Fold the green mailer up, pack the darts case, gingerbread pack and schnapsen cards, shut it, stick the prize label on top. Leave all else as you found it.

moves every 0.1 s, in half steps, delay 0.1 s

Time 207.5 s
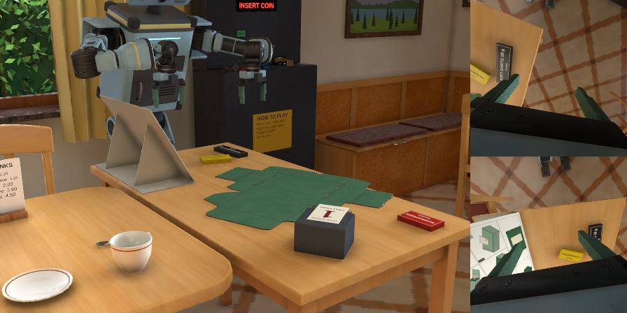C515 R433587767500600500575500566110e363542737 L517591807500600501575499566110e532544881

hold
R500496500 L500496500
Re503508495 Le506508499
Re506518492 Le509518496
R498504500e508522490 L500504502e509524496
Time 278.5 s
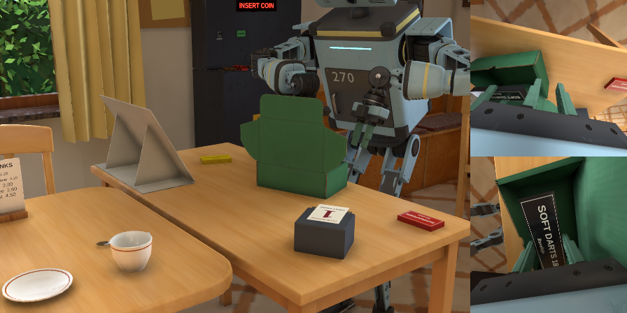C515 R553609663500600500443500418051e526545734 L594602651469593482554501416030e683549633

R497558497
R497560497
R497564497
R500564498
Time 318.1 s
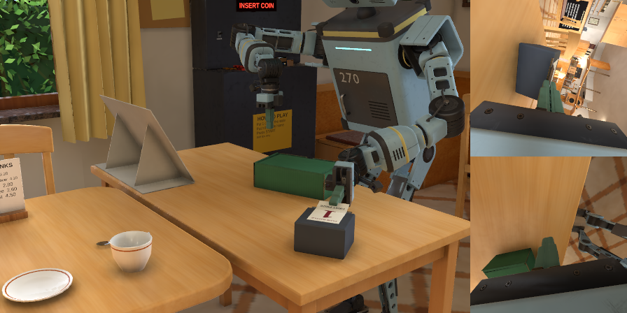C515 R530603725500600500556500583000e507522794 L559617559460526412489403477000e650572623

L503454505
L503446505
L502442508
L504440509e515470486
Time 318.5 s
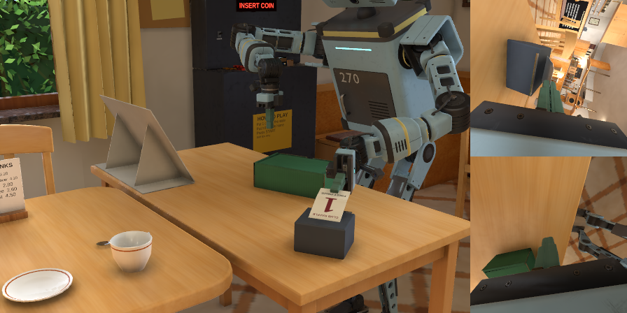C515 R530602725500600500556500583000e507522794 L559608561460526412489403476000e653569621

L504444509e511470487
L503466503
L500490500
hold
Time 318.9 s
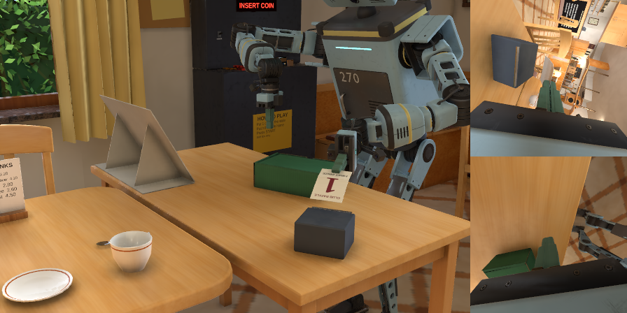C515 R530602725500600500556500583000e507522794 L560597562460526412489403476000e656564618

L500500500
hold
hold
B501499504
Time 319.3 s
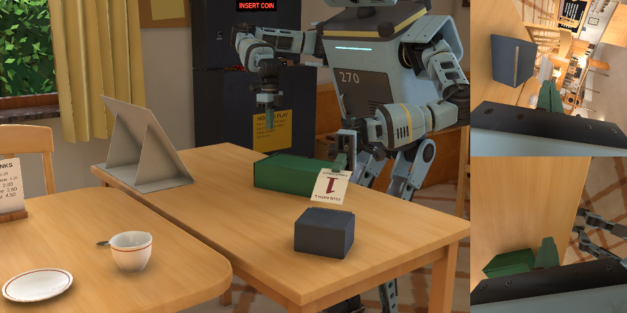C515 R530602725500600500556500583000e507522794 L560597562460526412489403476000e656564618

B503496515
B506492531
B509488546
B512485558
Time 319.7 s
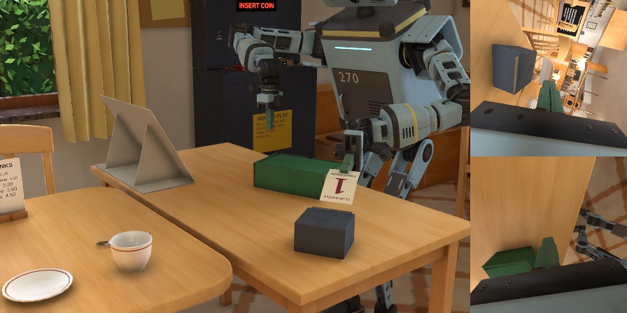C515 R529602721500600500552500585000e503522788 L567597560464526410491403476000e660564620

B514483565
B515482569
B515483568
B514484563
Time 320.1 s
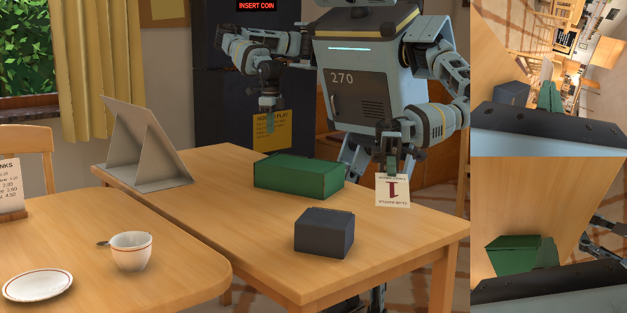C515 R529602703500600500535500594000e490522765 L596597552482526405495403474000e677564629

B511487554
B508490542
B505493527
B502497512
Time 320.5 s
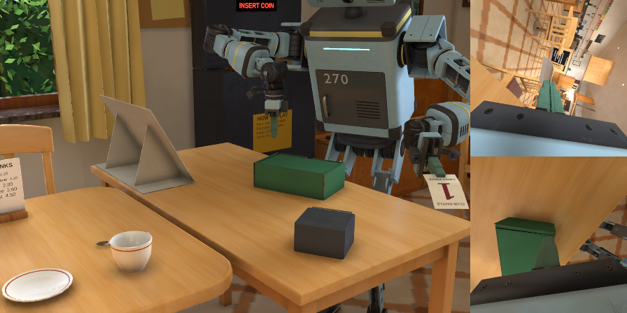C515 R531602687500600500518500598000e483522740 L624597550499526403500403474000e690564641

hold
hold
hold
hold
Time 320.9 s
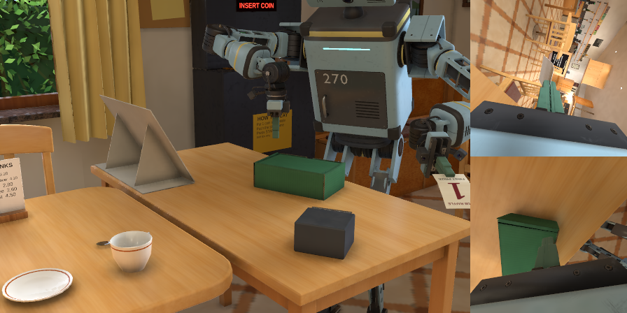C515 R532602686500600500517500598000e483522740 L626597550500526403500403474000e691564641

hold
R500494484500520500500 L483500525500504500500
R502488465500542500500 L467500551498508500500
R505484445500562500500 L454502573498510500500
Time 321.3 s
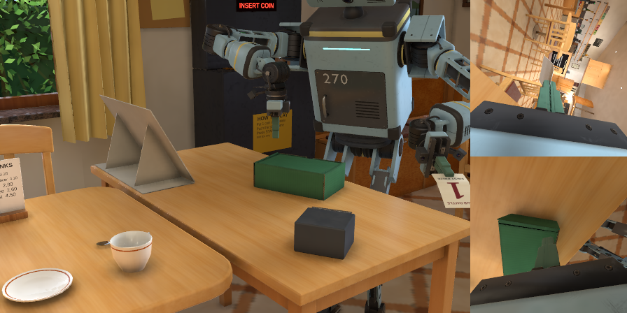C515 R532602685500600500523500597000e483522739 L625597552499526403500403474000e691564641

R504480433500578500500e528492456 L443502586498512500500
R504476425500586498500e534488453 L436502592498514500500
R504476423500590498500e538488452 L436500594498514500500
R505476420502592500500 L437502596498514500500
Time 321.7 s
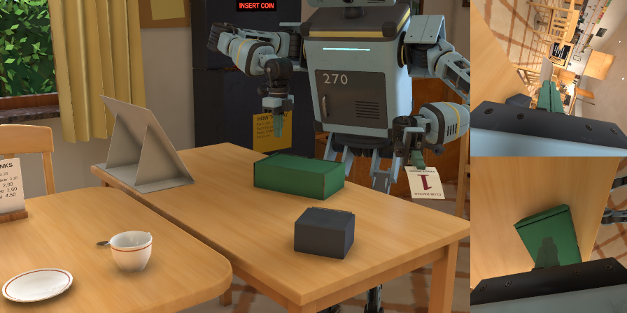C515 R533597669500600500576500565000e491520728 L611597573489524404498403476000e690568643

R506476422502590500500 L434502594498514500500e476522502
R505478427500586500500 L436502594498514500500e469524501
R502478434498580500500 L436500594496514501500e464526505
R503482446498562500500 L437502596498514500500e460530506
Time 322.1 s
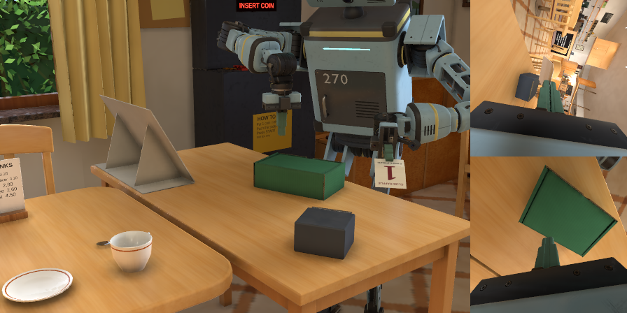C515 R533592652500600501600500504000e500519717 L597597593478523405496403477000e684574644

R503490462500544500500 L437500596498514500500e454530507
R500496482500524500500 L437502596498514500500e449532510
R499496494 L436498594496514501500e446532513
L435502596498514500500e442534516
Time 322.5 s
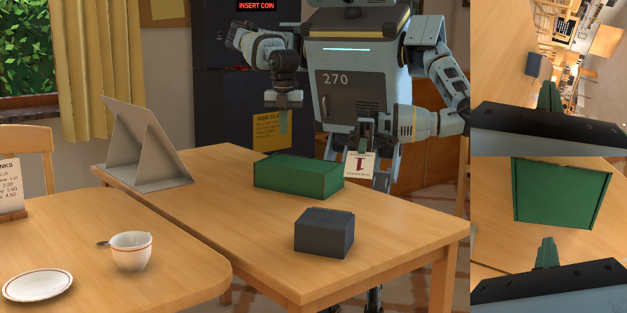C515 R534590645500600500597500476000e504519714 L585597612470521407494402479000e676579645

L437502596498514500500e439532519
L436500594498514500500e435528522
L436502594498514500500e434528526
L437502596498514500500e431526529
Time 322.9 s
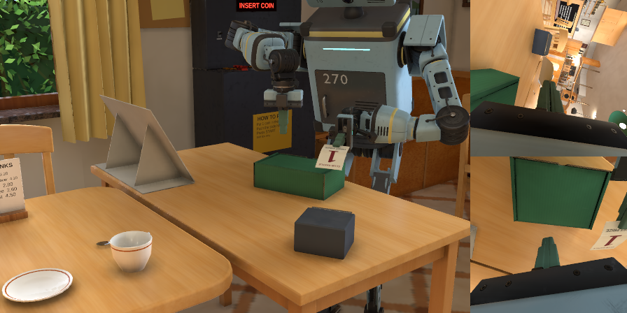C515 R534590645500600500597500476000e504519714 L571598633460520411492402482000e663586649

L437502596498514500500e430524533
L438500593498514500500e433522537
L441500588498514500500e435518538
L452502573498512500500e446514534
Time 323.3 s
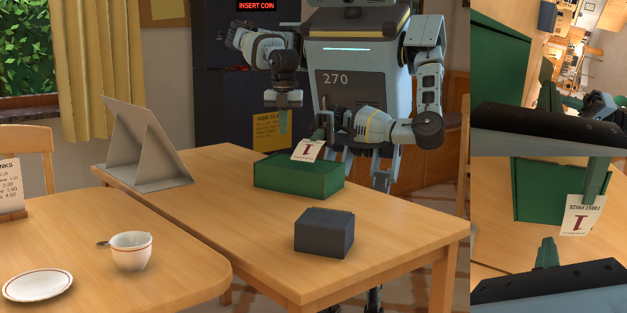C515 R534590645500600500597500476000e504519714 L555598656450518416491402484000e644592659

L464502554498508500500e461508526
L480502529
L494500510500502500500
hold
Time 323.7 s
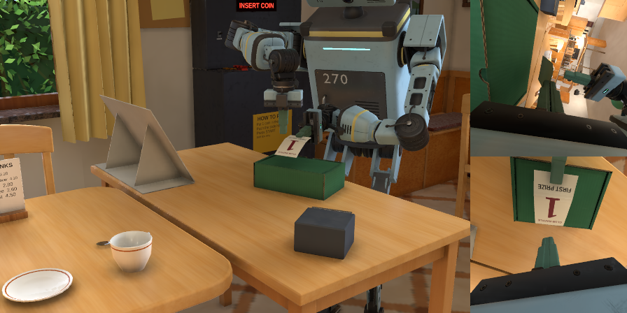C515 R534590645500600500597500476000e504519714 L549598665446517418490401486000e639593662

hold
hold
hold
R504514509 L498518499
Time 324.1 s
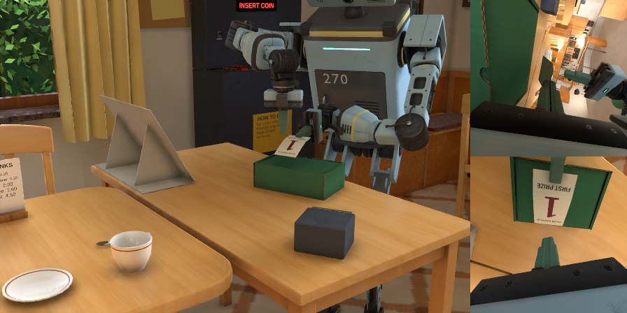C515 R534590645500600500597500476000e504519714 L549598666445517418490402486000e639593662

R511530518 L496536499
R512540524 L496544501503500497500
R511540522 L499538504507500496500
R511540520 L501536506509500496500
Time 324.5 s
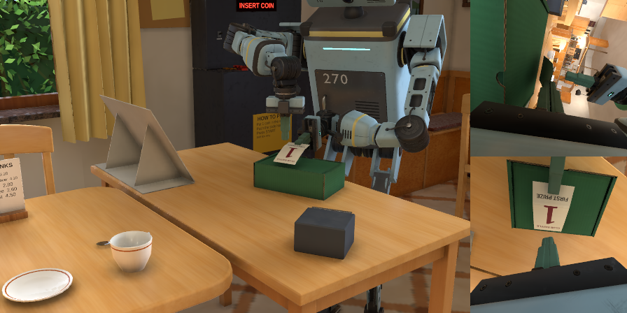C515 R536598650500600500597500476000e502522716 L548606666446520419489402483000e640596665

R511542518e496512501 L504534507511500493500
R508542515 L506530509512500491500e501504504
R507540511 L506524509510500491500
R506538507 L503512505507500496500
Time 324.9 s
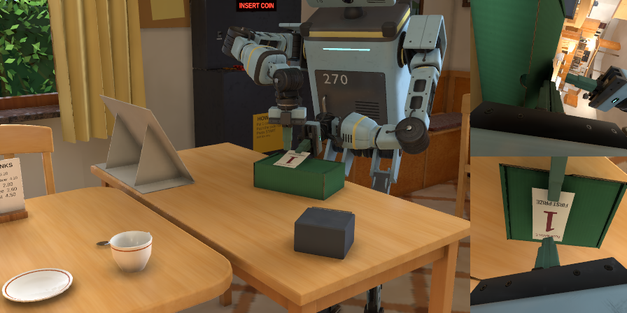C515 R538605653500600500597500476000e502524716 L549612667447528420484404476000e641597666

R506538507
R503536503
R500538502
R500532500
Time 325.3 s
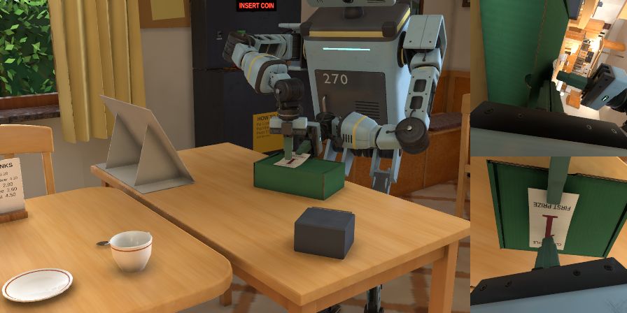C515 R539615654500600500597500476000e502530715 L549613668447531421483405474000e641597666

R500524500 L500498500500500500514
R500512500 L500494498
L499490496
L500490498
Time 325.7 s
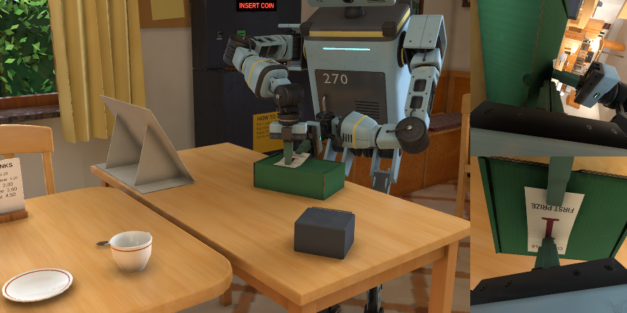C515 R539617654500600500597500476000e502532715 L549612668447531421483405474000e641597666

hold
hold
hold
R500510500
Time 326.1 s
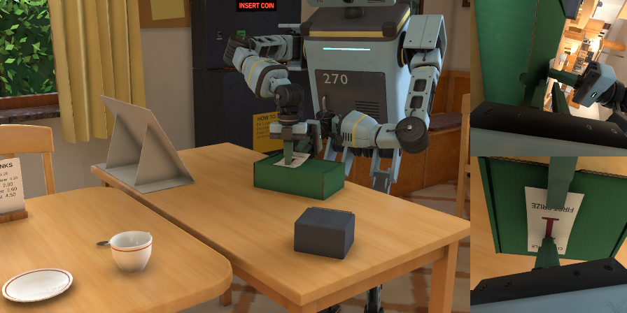C515 R539617654500600500597500476000e502532715 L549611668447531421483405474014e641597666

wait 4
L499500496
hold
hold
hold
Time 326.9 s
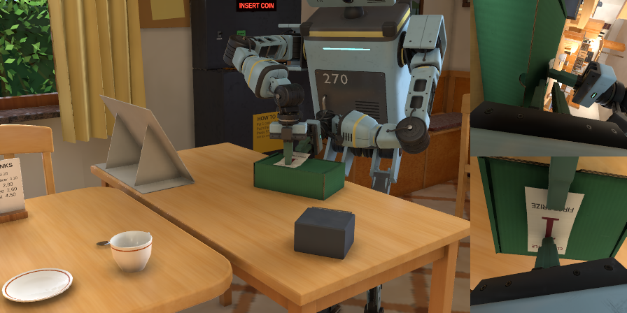C515 R539617654500600500597500476000e502532715 L549611667447531421483405474014e641597666

L513492520
R500508500 L531480536500500500526
R500494500 L551472531
R503482505 L565464515e547518507
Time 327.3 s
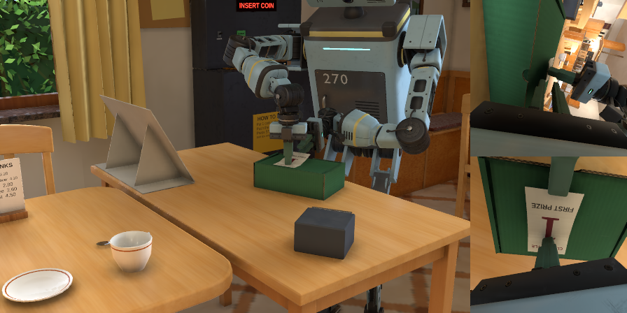C515 R539617654500600500597500476000e502532715 L553609672447531421483405474014e642598667

R525478535e488472511 L574464499e573530519
R542490564e485472514 L573466488e585532527
R533508550 L565470486e576522525
R511520518 L551476488e559514521
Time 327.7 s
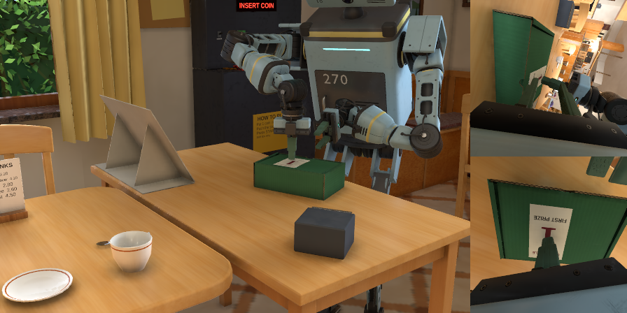C515 R544614661500600500597500476000e500527716 L567602672447531421483405474040e656603670

R500524500 L526488490e532506513
R500518498
R500496500
R503482505
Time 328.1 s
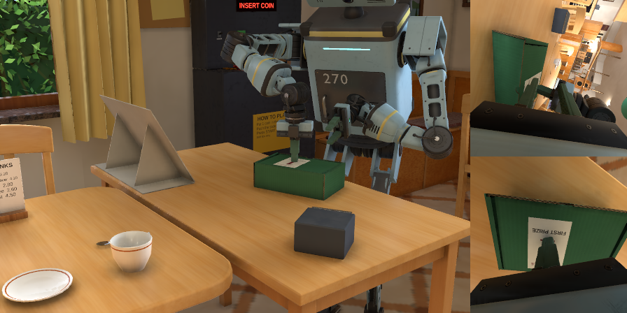C515 R545617664500600500597500476000e500529716 L574598670447531421483405474040e664605672

R516478525
R529488542
R523506534
R509520512
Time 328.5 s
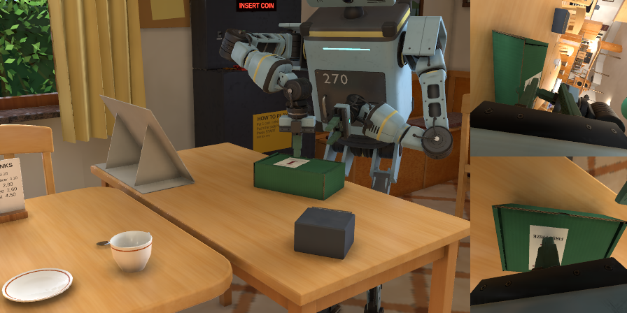C515 R548614669500600500597500476000e499526718 L574599670447531421483405474040e664605672

R500524500
R500518498
R500510500
hold
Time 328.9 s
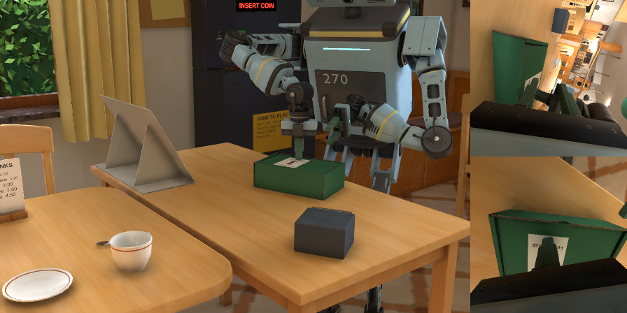C515 R549617670500600500597500476000e499528717 L574599670447531421483405474040e664605672

L500502500
hold
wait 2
R500478502e499480502
R492448508500500500540
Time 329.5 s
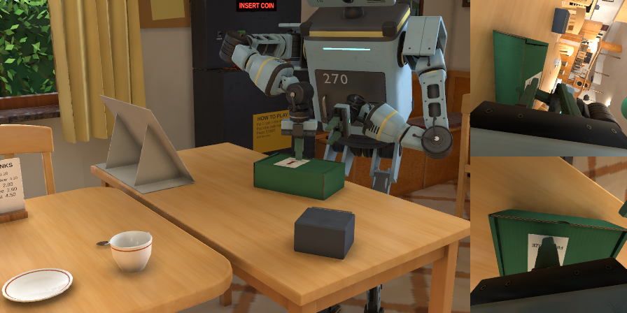C515 R549617670500600500597500476000e499529717 L574599671447531421483405474040e664605672

R460430532500500500540
R428432561500500500540
R405440576500500500540e432456601
R400446580500500500531e435464614
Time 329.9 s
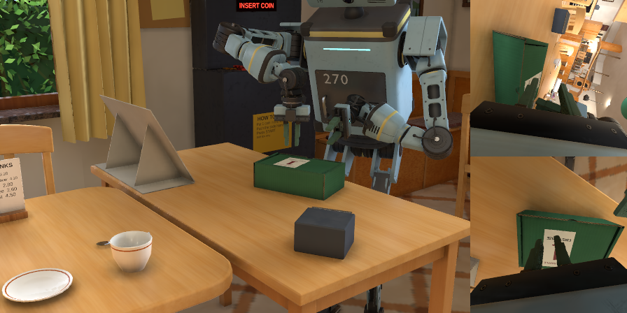C515 R539603679500600499597500476036e487517733 L574599671447531421483405474040e664605672

R404450579e443476621
R411456575e454484618
R428464561e472486595
R449476543e483494566
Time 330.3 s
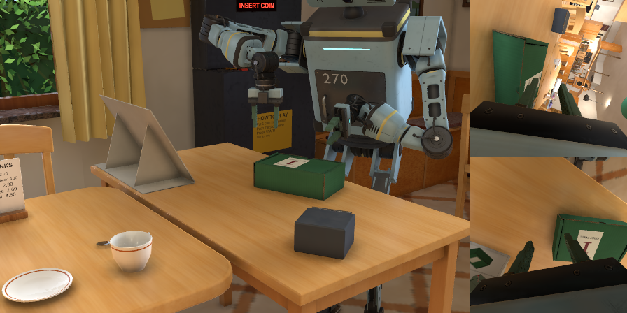C515 R521593693500600499597499476060e478514753 L574599671447531421483405474040e664605672

R472486521e492498535
hold
hold
hold
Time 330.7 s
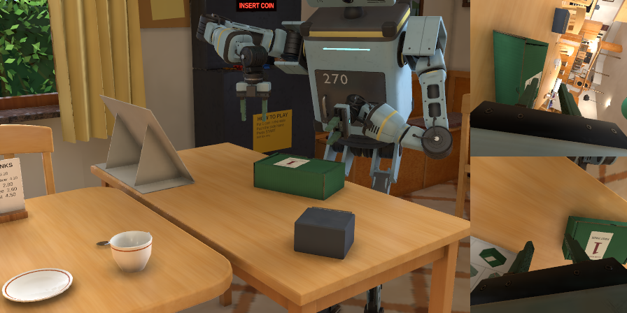C515 R514590699500600499597499476060e476513763 L574599671447531421483405474040e664605672

R500500500
hold
hold
hold
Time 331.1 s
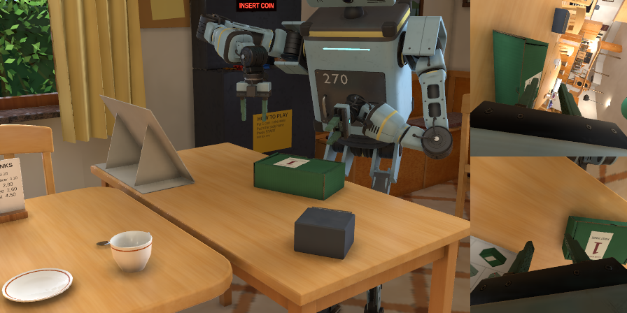C515 R514590699500600500597500476060e476513763 L574599671447531421483405474040e664605672

hold
hold
hold
hold
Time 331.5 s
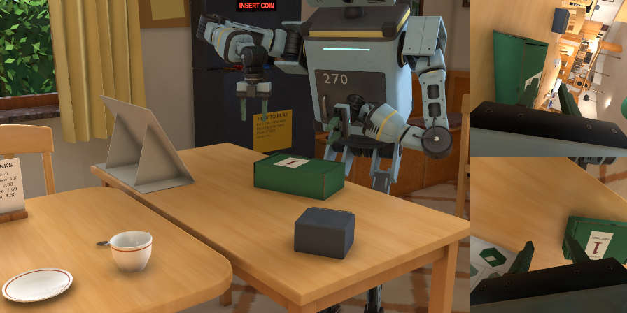C515 R514590699500600500597500476060e476513763 L574599671447531421483405474040e664605672

done
